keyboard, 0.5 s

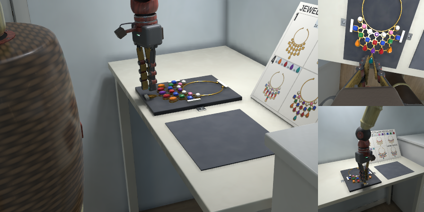R -50 410 1133, 0 100 0, 51 0 -86, 12. Camera 1246, -2 39 92, 100 6 0

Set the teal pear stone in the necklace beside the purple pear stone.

> f15 x12
